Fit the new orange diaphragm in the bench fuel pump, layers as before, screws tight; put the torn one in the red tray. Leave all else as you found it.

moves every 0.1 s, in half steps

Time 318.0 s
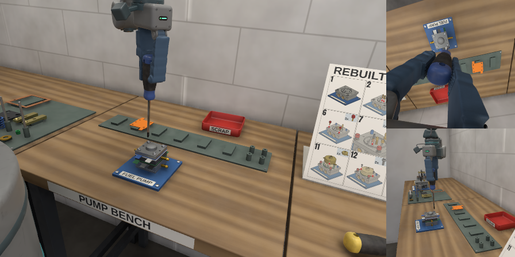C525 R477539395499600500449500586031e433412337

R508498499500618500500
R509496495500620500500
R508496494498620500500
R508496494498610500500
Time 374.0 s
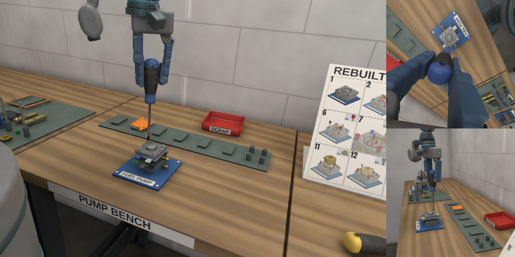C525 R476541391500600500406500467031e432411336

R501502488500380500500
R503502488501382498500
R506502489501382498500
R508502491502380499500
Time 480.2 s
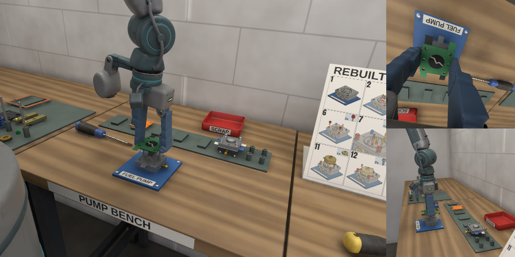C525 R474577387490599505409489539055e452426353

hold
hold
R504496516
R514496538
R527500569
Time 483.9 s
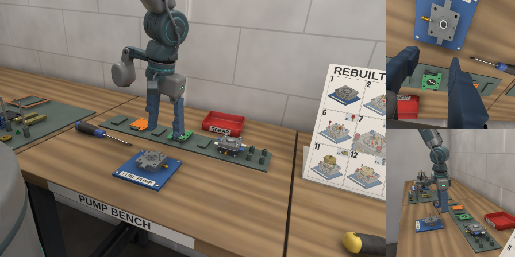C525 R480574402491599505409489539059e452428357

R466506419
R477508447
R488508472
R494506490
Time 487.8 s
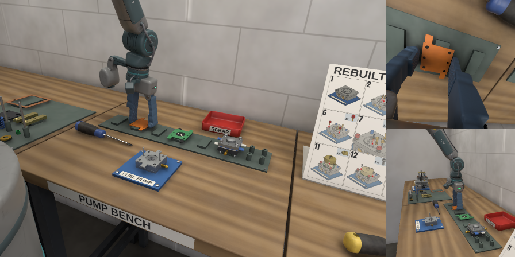C525 R458589443490599504408490539059e442448385

R501508497
hold
hold
hold
R499498498500500500495
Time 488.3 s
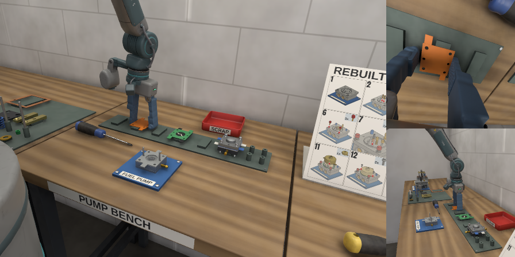C525 R458590442490599504408490539059e442449385

hold
hold
hold
R499494498
R499492498
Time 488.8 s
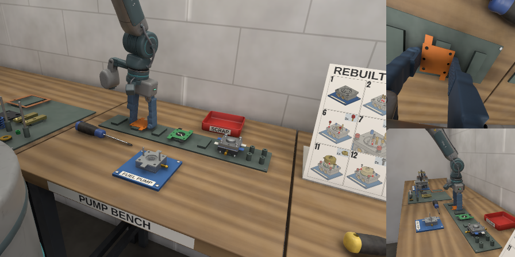C525 R458590442490599504408490539055e442449385

R499482498
R499470498
R499464498
R499468498
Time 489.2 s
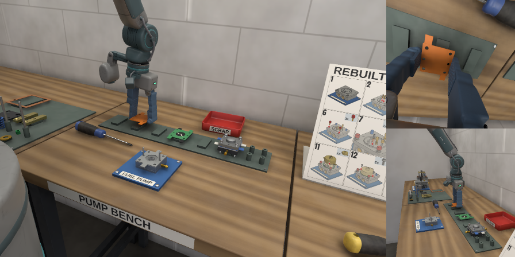C525 R458585442490599504408490539055e441446383

R499478498
R499488498
hold
R499496498
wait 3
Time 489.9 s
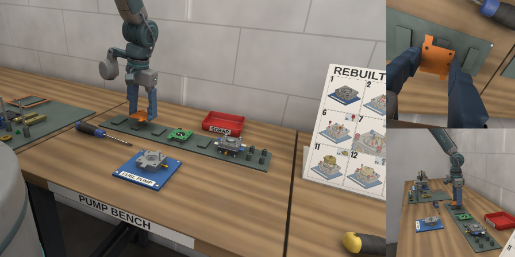C525 R458582442490599504408490539055e441444382

R505490481
R509482459
R519472430
R526468405
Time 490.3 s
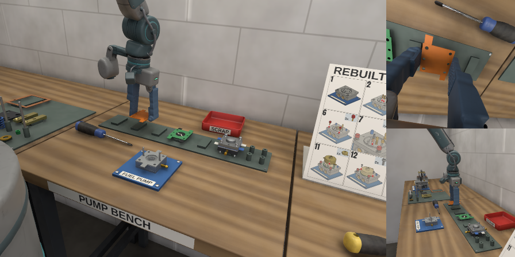C525 R461579433490599504408490539055e442440378

R533472385
R535482375500502500500
R536492373
R536498372
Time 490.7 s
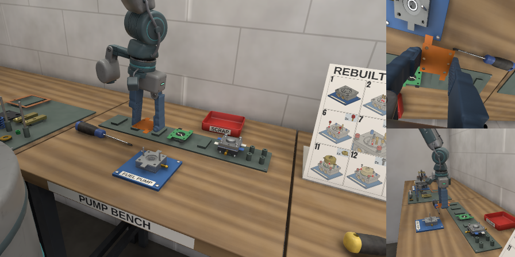C525 R468575408490599505409489539055e446430364

R532502380
R528504392
R521510422
R512514451
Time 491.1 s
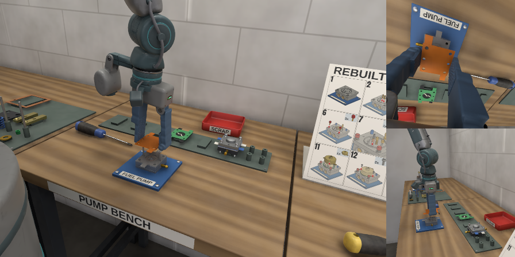C525 R474577389490599505409489539055e452426355

R504512479
R501506491
R498502496
hold
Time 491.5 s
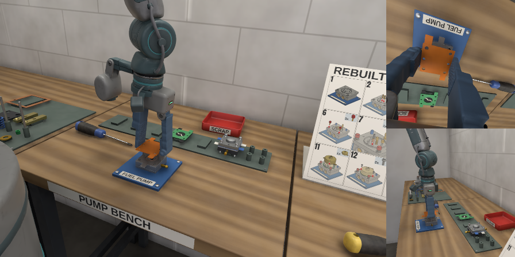C525 R474579387490599504409489539055e453427354

R497500499
hold
hold
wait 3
R496498500
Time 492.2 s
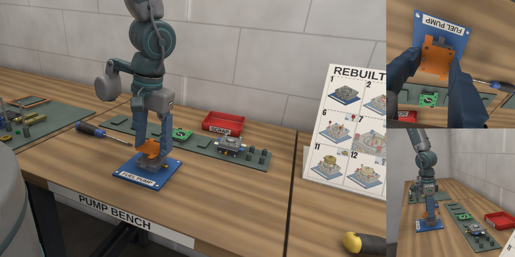C525 R474579387490599504409489539055e454427355

hold
hold
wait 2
R499500498
R499506498
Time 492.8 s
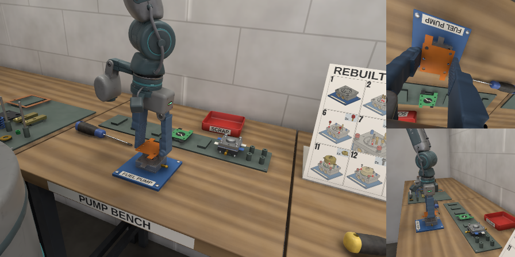C525 R474579387490599504409489539055e453427355

R499510498
R497514499
R497518499
R497518499
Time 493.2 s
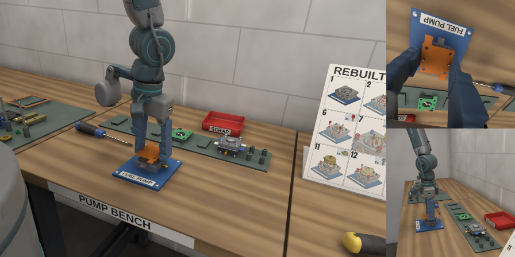C525 R474583387490599504409489539055e455430357

R497514499
R497508499
R497506499
R499504498
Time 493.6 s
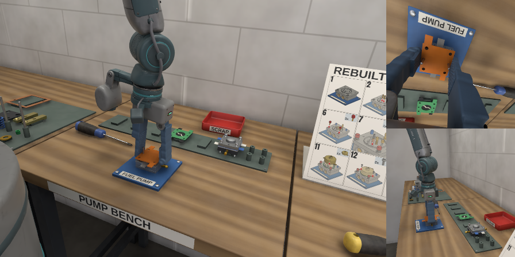C525 R474585387490599504409489539055e457431358

hold
R498500501
hold
R497498499
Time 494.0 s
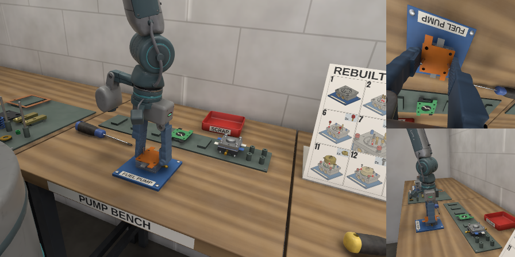C525 R474585387490599504409489539055e457432359

hold
R499498498500500500504
R497498499
hold
hold
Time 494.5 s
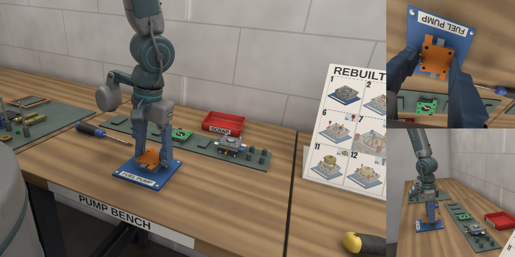C525 R474586387490599504409489539059e457432359

hold
R497496499
R496494500
R496484500
R497472499
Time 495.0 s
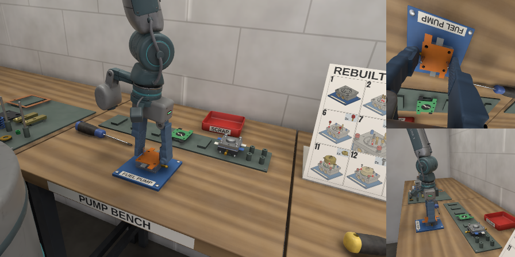C525 R474584387490599504409489539059e456431358

R500456504
R504448516
R516456543
R528472571
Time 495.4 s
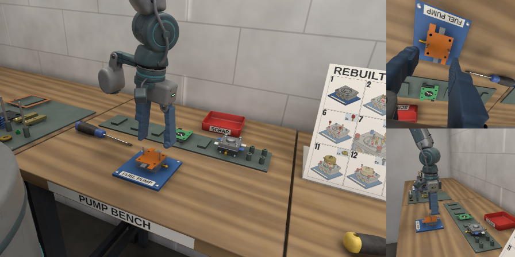C525 R476575393490599504409490539059e452427355

R537486593
R539494603
R543498608
R542504606
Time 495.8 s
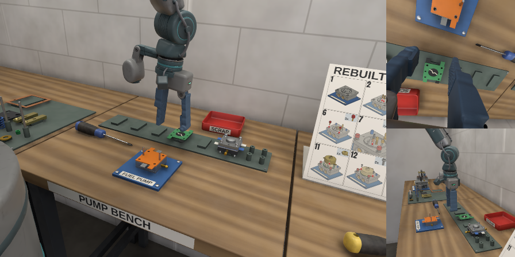C525 R485575415490599503409490539059e454434364

R535514589
R526522567
R514520538
R504514516
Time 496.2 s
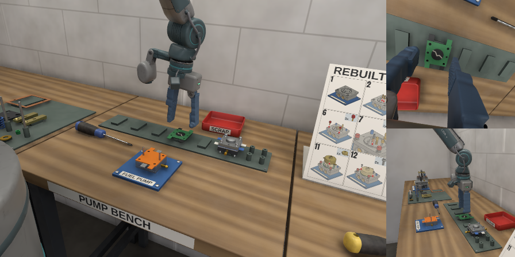C525 R490579427490599503409490539059e458443372

R499506503
hold
R499498498502498499500
hold
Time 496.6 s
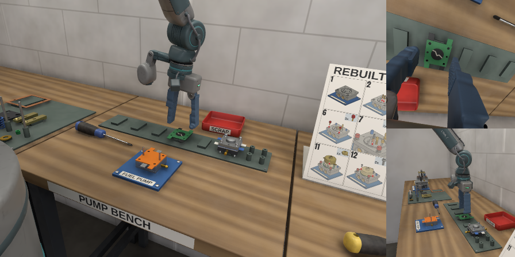C525 R490580427490599504408489539059e458444372

hold
hold
R497508499
R498520501
R496534502500502500500
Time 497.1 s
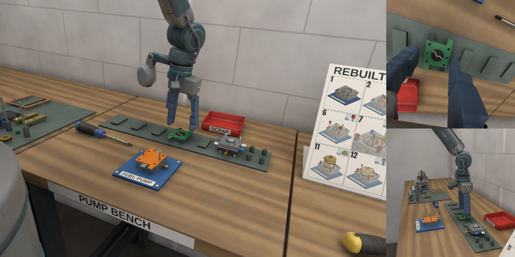C525 R490581427490599504408489539059e459445373

R496538502
R497532499
R499518498
R498508496
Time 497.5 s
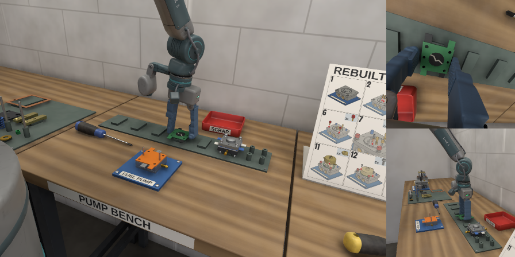C525 R490589427490599504409489539059e460450376

R499502498
R499498498
hold
R499496498501500497495
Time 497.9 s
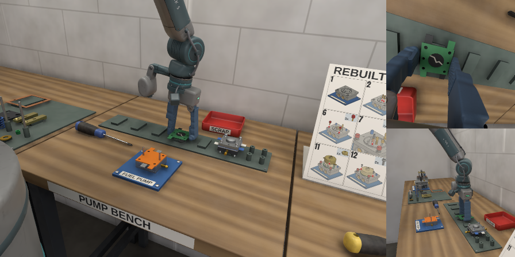C525 R490589427490599504409489539059e461450376

hold
R497498499500500500500
hold
hold
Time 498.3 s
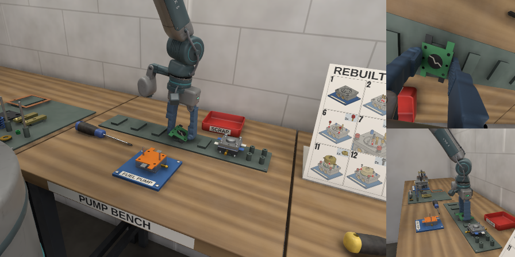C525 R490589427491599504409490539054e461450376

hold
R497496499
R497492499
R497488499
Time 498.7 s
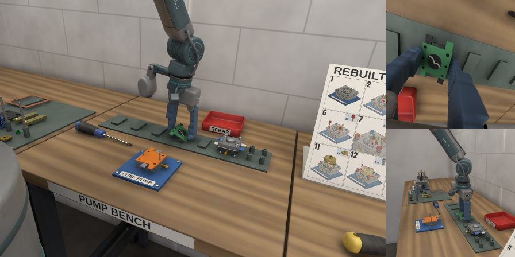C525 R490589427490599504409490539054e460450376

R497476499
R497466497
R497464497
R497472499
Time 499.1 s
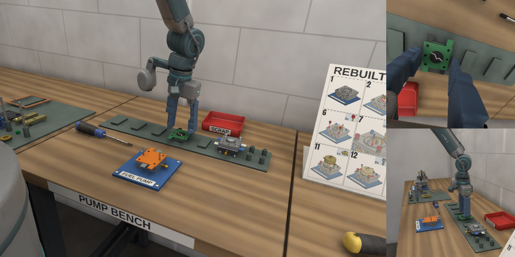C525 R490583427491599504409490539054e459446374

R500484500
R497492499
hold
hold
hold
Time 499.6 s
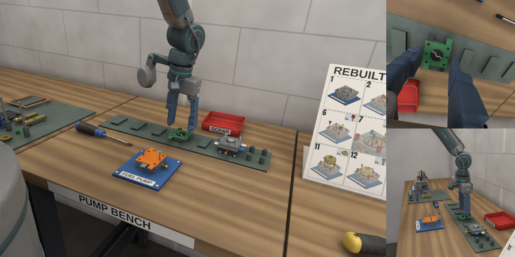C525 R490582427491599504409490539054e458445373

R499502498500500500505
R499508498
R497518499500498500500
R497524499
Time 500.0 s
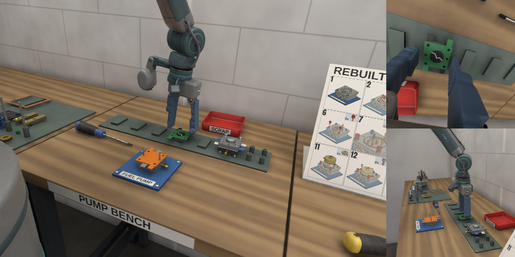C525 R490584427490599504408490539059e459446374

R497524499500498500500
R499520498
R499514498
R499508498
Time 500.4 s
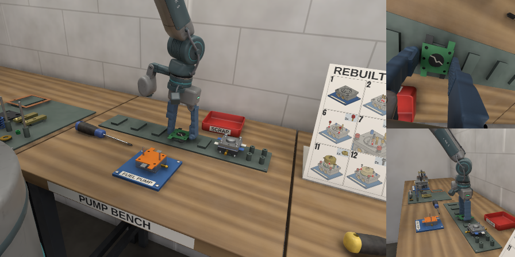C525 R491589427490599504408489538059e461450375

R499502498
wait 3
R497498499
hold
hold
R499498498
R499498498502500499495
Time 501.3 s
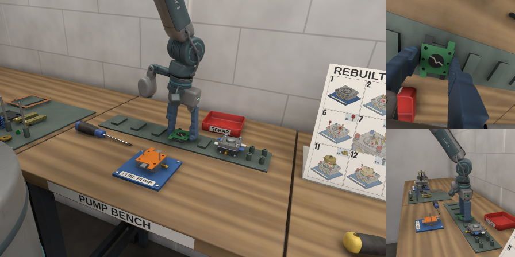C525 R491589427490599504408489538059e461450376

hold
hold
hold
R497496499
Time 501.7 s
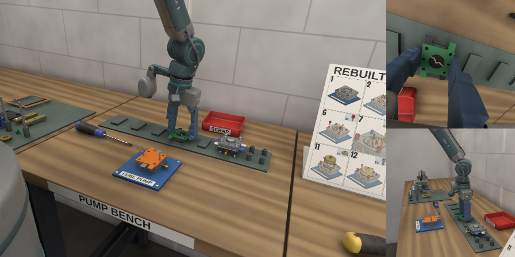C525 R491589427490599505408489538055e461450375

R497492499
R497482499
R497470499
R497464499
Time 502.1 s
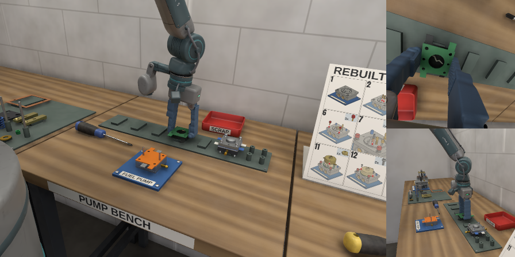C525 R491586427490599505408489538055e460448374

R497468499
R497476499
hold
hold
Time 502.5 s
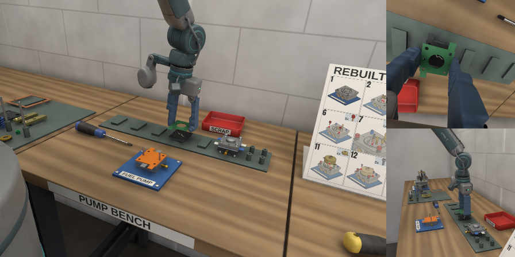C525 R491582427490599505408489538055e459445373

hold
R491488484
R484480466
R472468436
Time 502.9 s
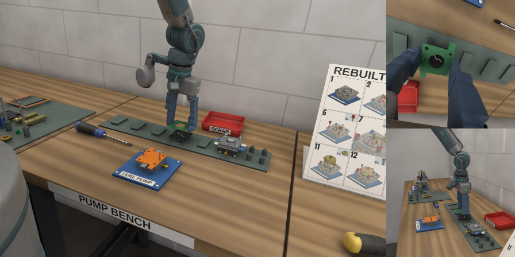C525 R489580424490599505408489538055e458442371

R461466410
R453472390
R450486382
R452496388
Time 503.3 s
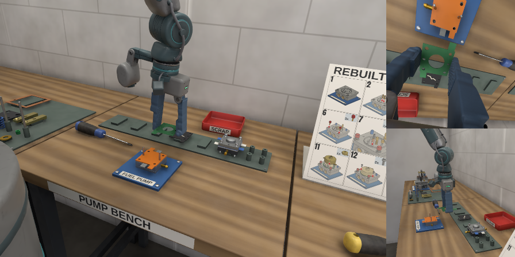C525 R481575403491599505408489538055e454430360

R459502400
R471508428
R479514454
R489512479497500499500
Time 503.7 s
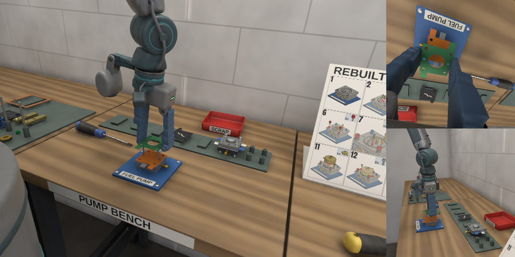C525 R475577388490599505408489538055e453426354

R494508491
R497502497
hold
hold
R497500499500502500500
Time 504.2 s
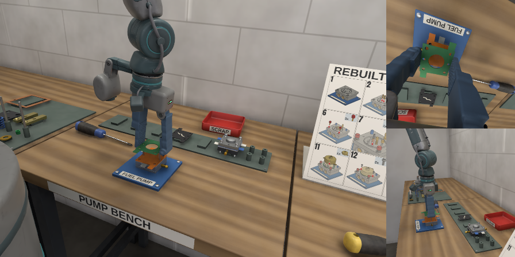C525 R474578387491599504408490538055e453427354

R497504499
R497506499
R497508499
R497512499
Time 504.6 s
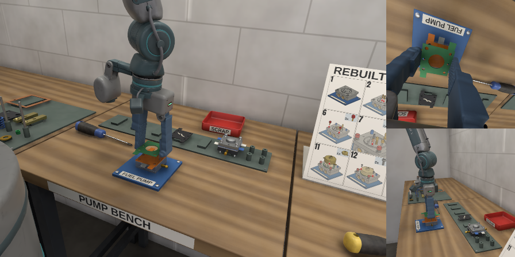C525 R474580387491599504408490539055e454428355

R497514499500502500500
R499516498
R497516499
R497514499
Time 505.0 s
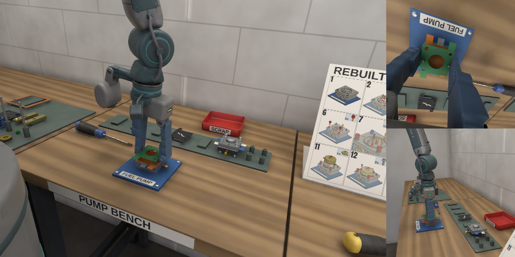C525 R474583387491599504409490540055e456430357

R497510499
R499504498
R497502499
hold
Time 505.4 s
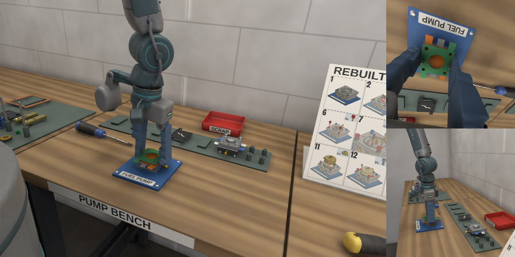C525 R474585387491599504409490540055e457431358

hold
hold
R497498499500500500504
hold
hold
